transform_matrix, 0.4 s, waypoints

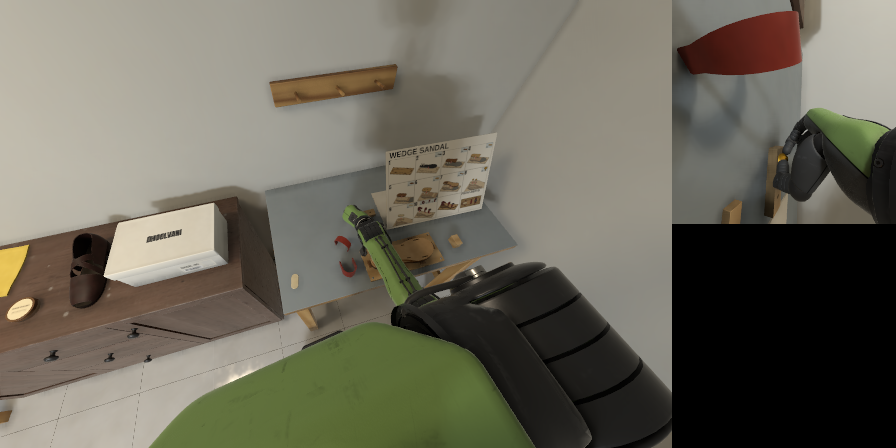R 553 -301 20, 44 -59 -68, 81 59 1, 3, tips 18 33 107, 19 58 108, 7 43 68, -10 41 60. Base. Head -22 58. Camera 114 -26 767, 49 -20 -85, -38 -93 0
matrix: -0.393 0.807 0.440 0.553 0.550 0.590 -0.591 -0.301 -0.737 0.010 -0.676 0.020; gripper: 0.003; thumb: 0.018 0.033 0.107; index: 0.019 0.058 0.108; middle: 0.007 0.043 0.068; ring: -0.010 0.041 0.060
base: 0.000 0.000 0.000
head: -0.385 1.012

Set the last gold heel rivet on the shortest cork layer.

matrix: -0.392 0.808 0.440 0.553 0.550 0.589 -0.592 -0.301 -0.737 0.009 -0.675 0.031; gripper: 0.000; thumb: 0.018 0.036 0.105; index: 0.019 0.055 0.106; middle: 0.007 0.043 0.065; ring: -0.010 0.041 0.058
